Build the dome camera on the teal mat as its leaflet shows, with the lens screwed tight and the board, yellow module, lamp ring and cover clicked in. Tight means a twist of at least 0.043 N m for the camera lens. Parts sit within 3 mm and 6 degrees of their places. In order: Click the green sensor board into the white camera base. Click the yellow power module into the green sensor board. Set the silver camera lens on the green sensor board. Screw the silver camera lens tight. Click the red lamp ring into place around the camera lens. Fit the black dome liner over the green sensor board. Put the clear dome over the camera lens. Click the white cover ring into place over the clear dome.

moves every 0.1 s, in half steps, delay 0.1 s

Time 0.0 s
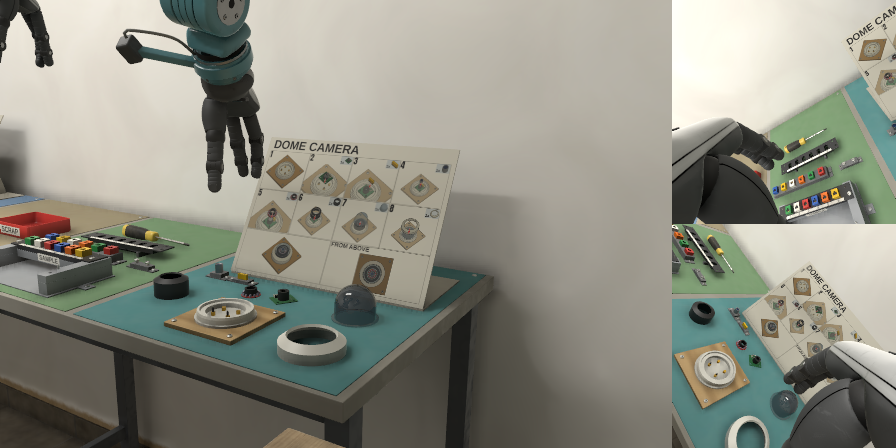C513 R468525439500600500519500598096t515488623i521606624m504606625e446431363 L376489502500600500481500402096t515512623i521394624m504394625e300460476

hold
B502498496
B507493486
B514487473
B520481460
B525475449
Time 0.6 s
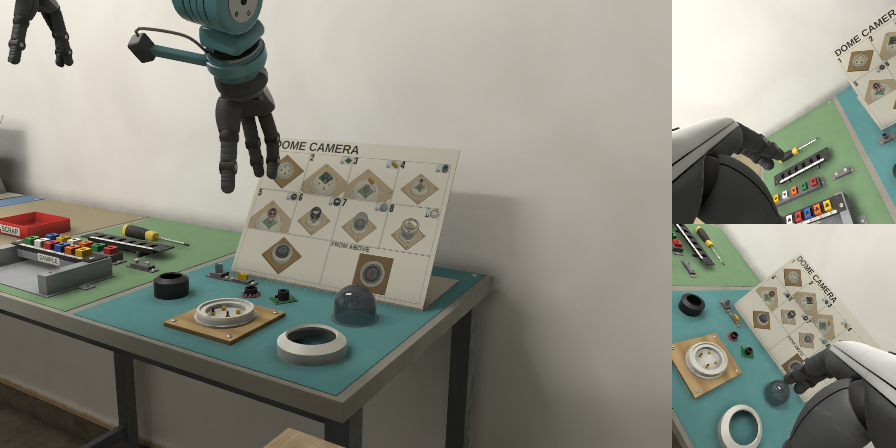C513 R475525434500600500525500597096t515488623i521606624m504606625e448431361 L387489502500600500475500403096t515512623i521394624m504394625e307460479

B530469440
B533466433
B535464429
B535463427
B535463428
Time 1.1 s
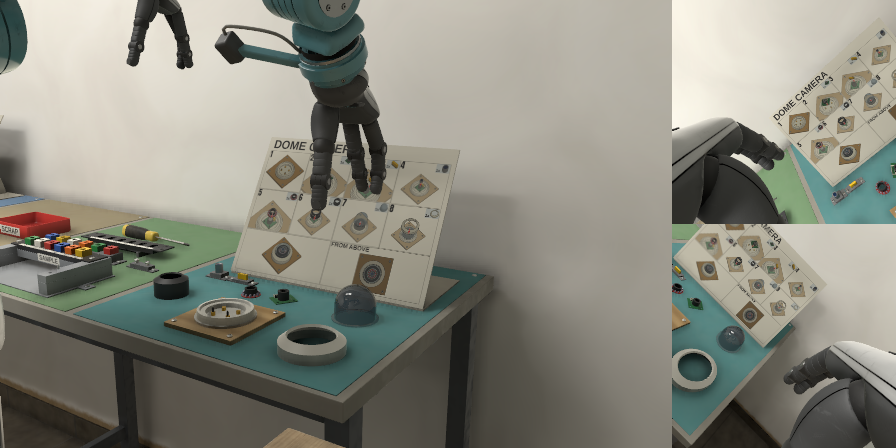C513 R505525412500600500548500588096t515488623i521606624m504606625e460431347 L437489499500600500452500412096t515512623i521394624m504394625e351460495

B533465431
B530468437
B527473445
B522478455
B516484467
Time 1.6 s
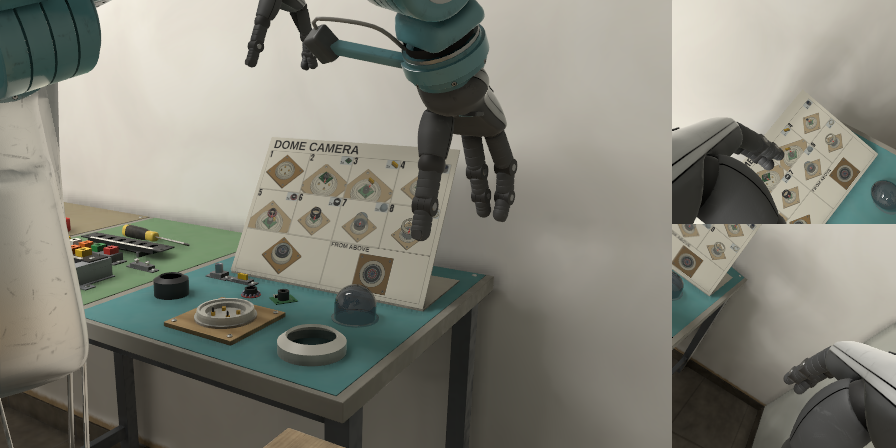C513 R528525382500600501568500574096t515488623i521606624m504606625e469431330 L483489483500600500432500426096t515512623i521394624m504394625e401460501

B510490480
hold
hold
B500500500
Lm500502500
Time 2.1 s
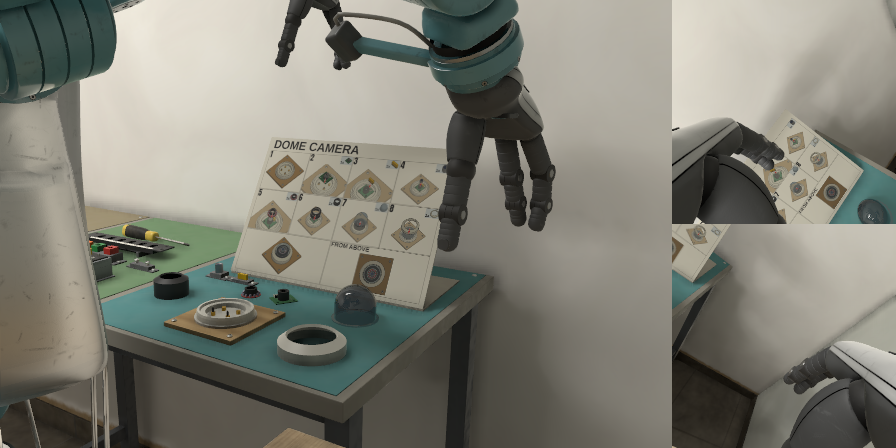C513 R531525375500600500571500570096t515488623i521606624m504606625e470431325 L491489478500600500429500430096t515512623i521394624m504394625e414460500

Li498500500m500519499
Li496500500m500544485
Li495500500m501555462
Lm502540457
Li498500500m502517470
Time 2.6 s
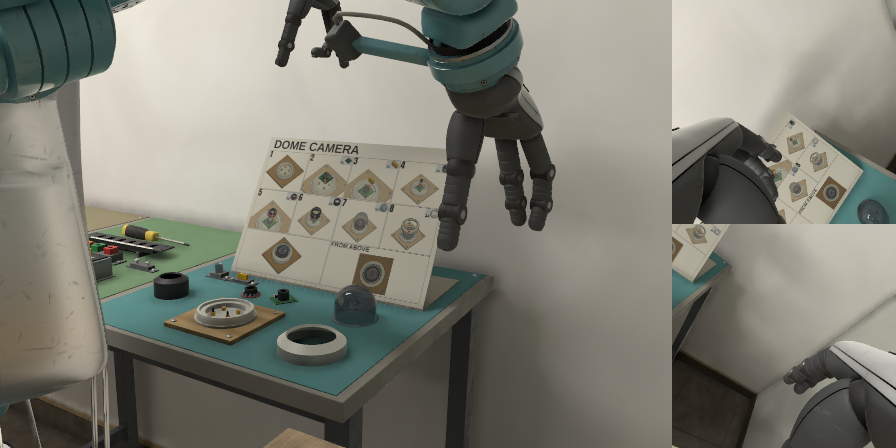C513 R531525375500600500571500570096t515488623i521606624m504606625e471431325 L491489478500600500429500430076t515512623i517395624m505448599e414460500

hold
Lm500501494
Li500501500m500500495
L496512507t500494501i500506501
L492532519500502500500t500489501i500511501
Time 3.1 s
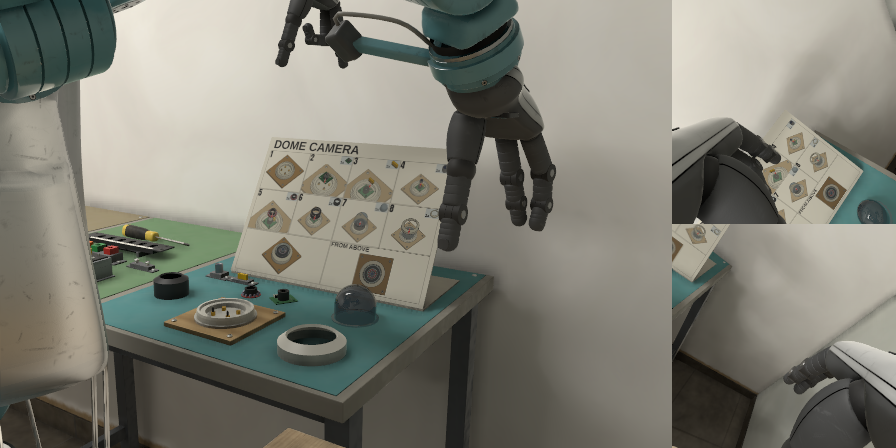C513 R532525375500600500571500570096t515488623i521606624m504606625e471431325 L492489478500600500429500430071t515512623i516396624m506456575e414460500

L487554536500506500500t500488501i500514501
L482574549500508500500t500487500i500514500
L478586557500510500500t500488500i500513500
L476590556500510500500t500487500i500513500
L479592555500510500500t500487500i500512500e456548546
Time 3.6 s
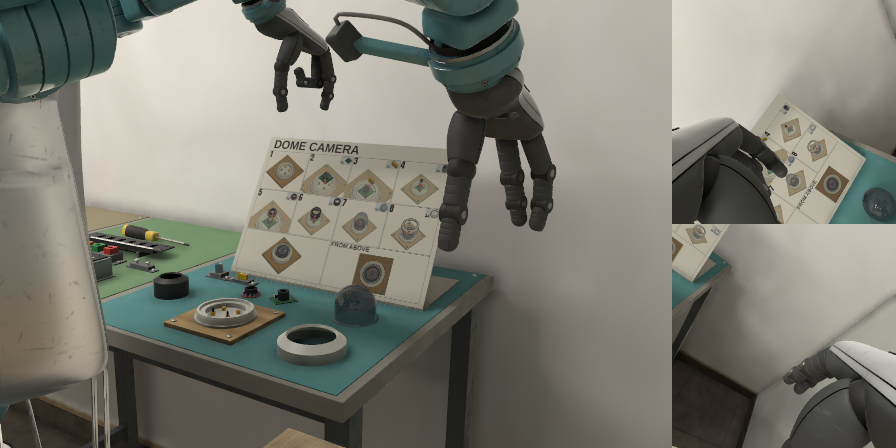C513 R532525375500600500571500570096t515488623i521606624m504606625e471431325 L488505488500600500425500434044t515494624i516415625m506456574e408470511

L480594551500512500500t500489500i500505500
L480596549500512500500t500491500i500505500
L480598547500512500500t500497499i500507499m500500499
L483598545500510500500t502479495i503526493m500500497
L483598542500510500500t500499500i500501500m500500501
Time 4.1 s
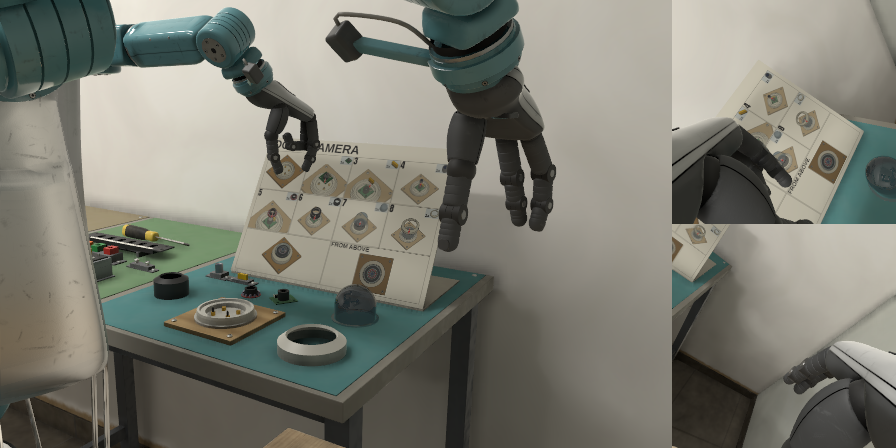C513 R532525375500600500571500570096t515488623i521606624m504606625e471431325 L482533503500600500418500443020t515478624i516431625m506456574e396485521

L484600538500510500500t501485497i501511497m500500499e467548514
L487602536500512500500t499508502i498487503m500500501e472544509
L490604531500512500500e477548504
L491604525500510500500m500500501e484550499
L492604519500510500500e489550494
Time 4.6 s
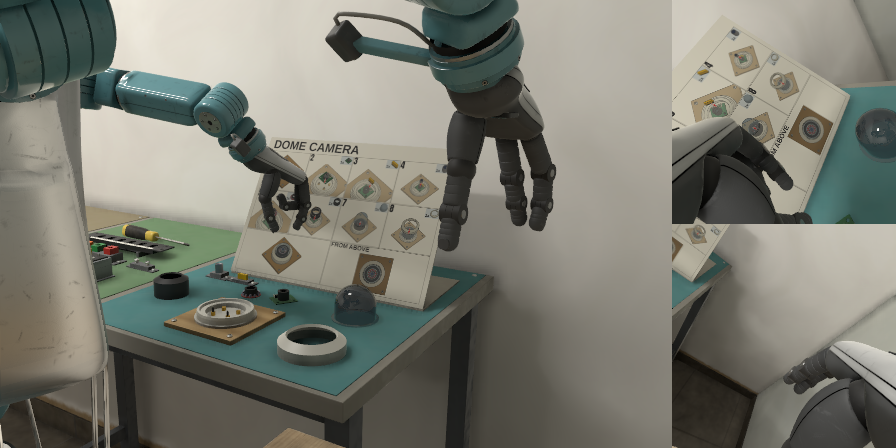C513 R532525375500600500571500570096t515488623i521606624m504606625e471431325 L478560512500600500412500452017t515475624i516430625m506456574e388498524

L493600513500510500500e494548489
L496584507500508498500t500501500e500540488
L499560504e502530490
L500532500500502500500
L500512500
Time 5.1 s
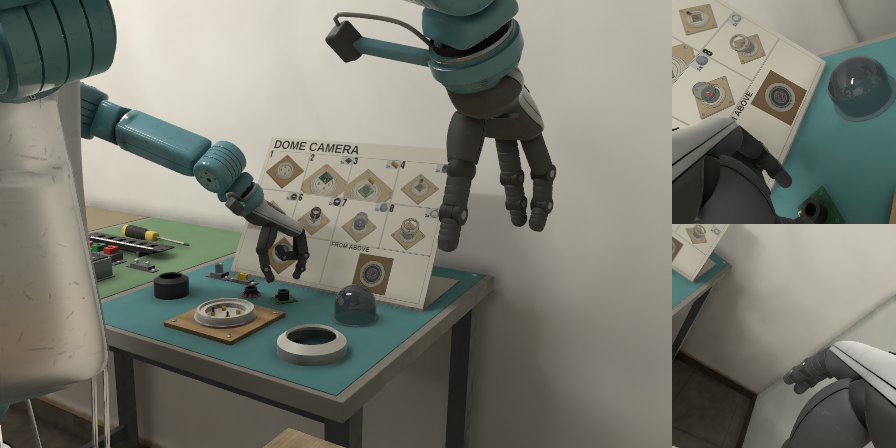C513 R532525375500600500571500570096t515488623i521606624m504606625e471431325 L477582515500600500409500458020t515477624i515429625m506456574e387509521

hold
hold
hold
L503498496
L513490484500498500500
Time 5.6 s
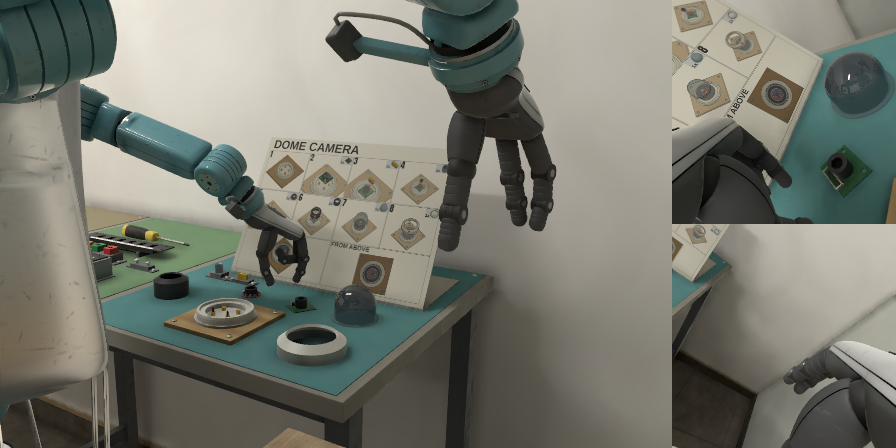C513 R532525375500600500571500570096t515488623i521606624m504606625e471431325 L477583515500600500409500458020t515477624i515429625m506456574e387510521

L526484471500496498500
L535490458500494498500
L537502456500494500500
L527510469
L513512484
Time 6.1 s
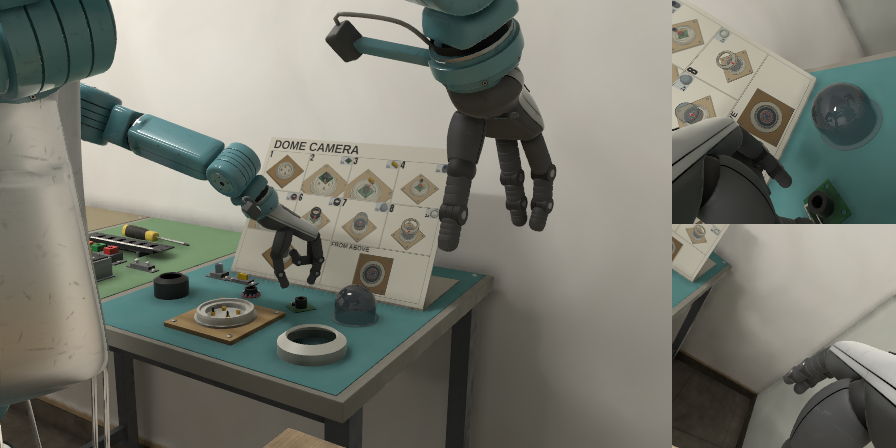C513 R532525375500600500571500570096t515488623i521606624m504606625e471431325 L485581506500600500411500455020t515477624i515429625m506456574e394512517

hold
hold
L500500500
hold
L500504500
L500518500
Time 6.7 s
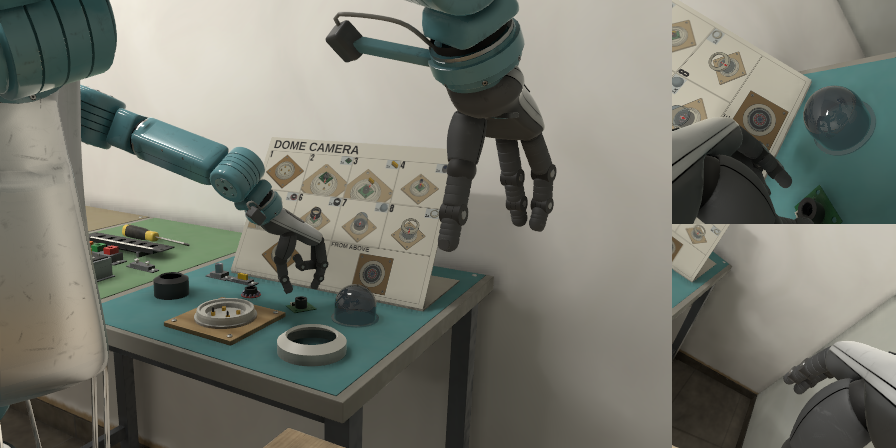C513 R532525375500600500571500570096t515488623i521606624m504606625e471431325 L485582505500600500411500455020t515477624i515429625m506456574e396513515

L500532500
L500530500
L500520500498500500500
hold
L500504500
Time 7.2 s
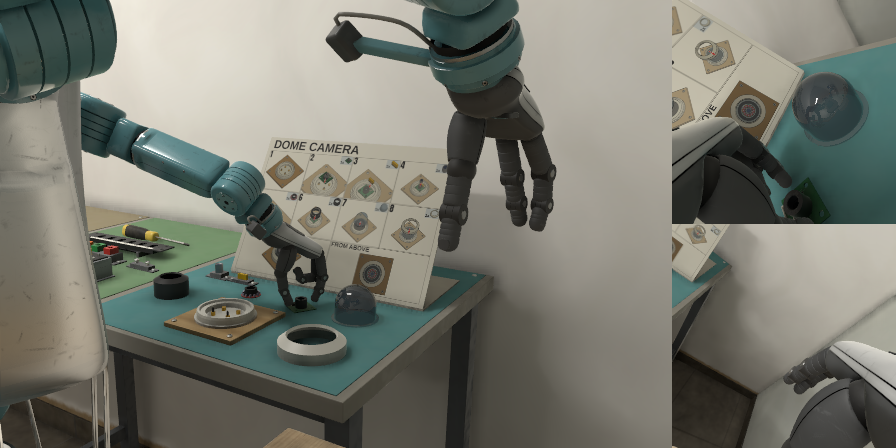C513 R532525375500600500571500570096t515488623i521606624m504606625e471431325 L486588505500600500411500455020t515477624i515429625m506456574e397516514

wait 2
Lt500498500i500502500
Lt500495500i500504500
Li500504500
Lt500496500i500504500
Lt500496500i500504500
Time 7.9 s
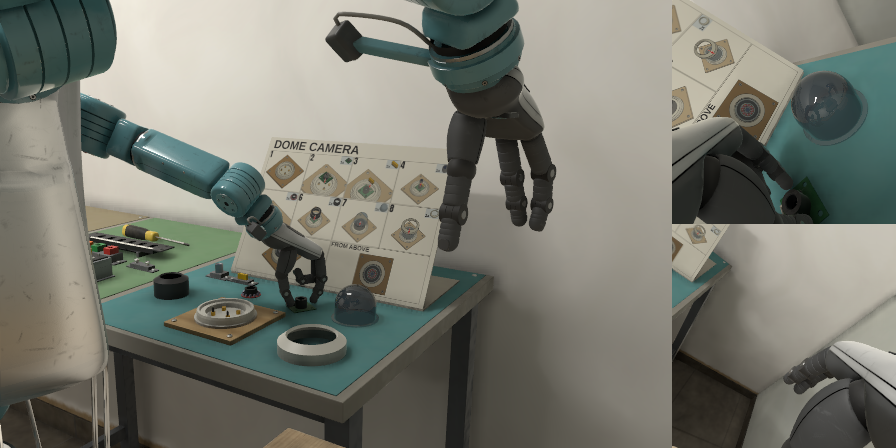C513 R532525375500600500571500570096t515488623i521606624m504606625e471431325 L486589505500600499411500455015t515474624i516432625m506456574e397516513

Li500504500
Lt500496500i500505500
Lt500496500i500505500
Lt500500499i500501500
Lt501494498i501506498m500500499
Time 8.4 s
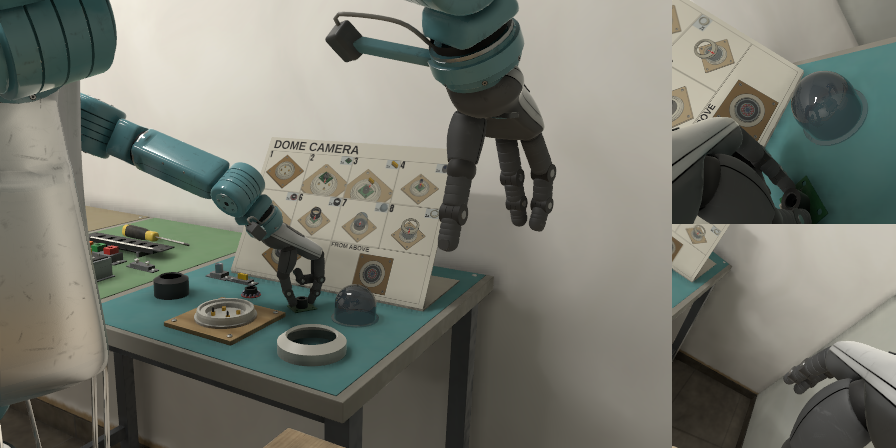C513 R532525375500600500571500570096t515488623i521606624m504606625e471431325 L486589505500600499411500455008t515470625i515437626m506456574e397516513

Lt501488497i502512496m500500497
Lt501485496i502514495
L498496500m500500497
L496482497500508500500t501488496i502512496m500500497e498482512
L493464496500518500500t501492498i501507498m500500497
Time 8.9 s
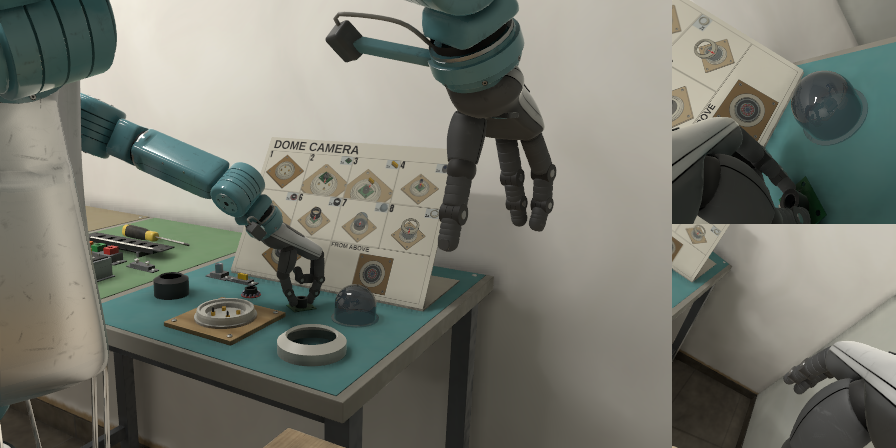C513 R532525375500600500571500570096t515488623i521606624m504606625e471431325 L485589505500600499411500455006t515468624i516438625m506456571e397516514

L474450487500538500500t500494499i500506499m500500497
L452444474500558500500m500500497
L431454466500568500500t501493498i501507498m500500497
L420468460500572500500t501491497i501509497m500500497e441446539
L415486454500574500500t501489497i501510497m500500497e451448529
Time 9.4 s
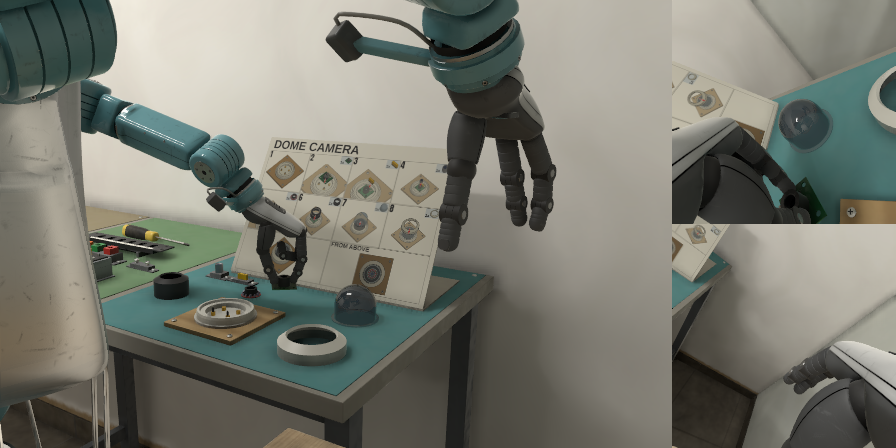C513 R532525375500600500571500570096t515488623i521606624m504606625e470431325 L476577500501600500400501492007t515469624i515438626m507456566e387506523

L417500455500570502500t502488496i502512496m500499498
L430516461500560502500t501487496i502513496
L448526473500546502500t501485495i502515495m500499499
L470526486498528502500t501486496
L489520494t501488497i502512496
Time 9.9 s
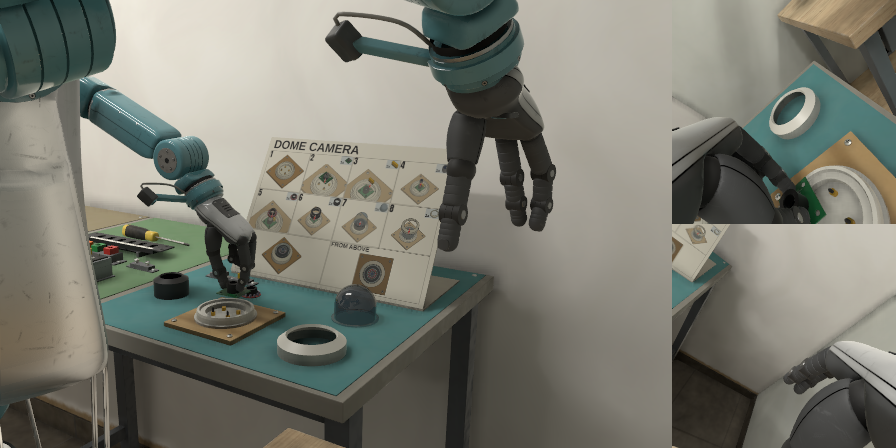C513 R532525375500600500571500570096t515488623i521606624m504606625e471431325 L457578490500600501412500548006t515468624i515438625m507455563e378497528

L498510498t501493498i501507498
Lt501494499i501506499
Li501506498
Lm500500501
L500502500
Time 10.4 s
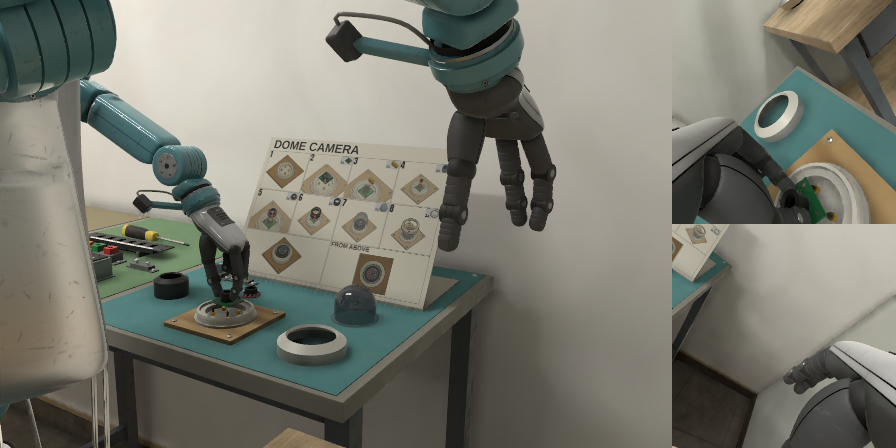C513 R532525375500600500571500570096t515488623i521606624m504606625e471431325 L456580489500600500414500552008t515469624i515438626m507455563e378499527

L498504498500500498500
L495504497499500496500
L495506497499500496500
L498510498
L500510500
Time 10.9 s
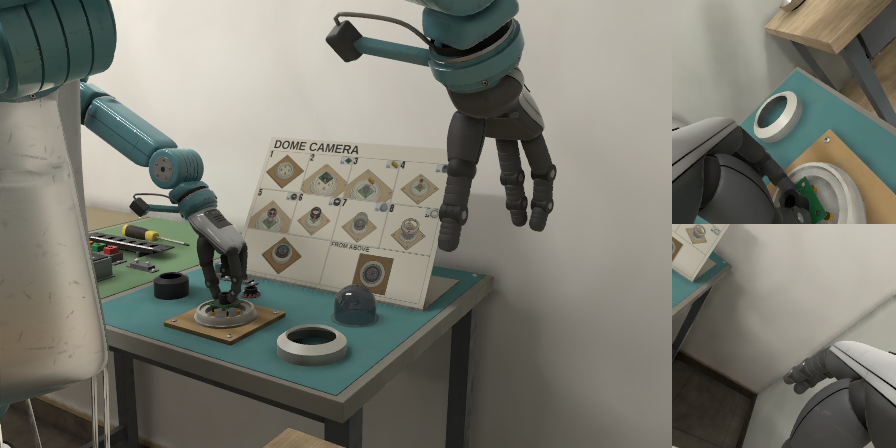C513 R532525375500600500571500570096t515488623i521606624m504606625e471431325 L455581488502600499415502552008t515469624i515438625m507455564e376500528

L500510500
L500510500
L500510500
L500508500
L500508500
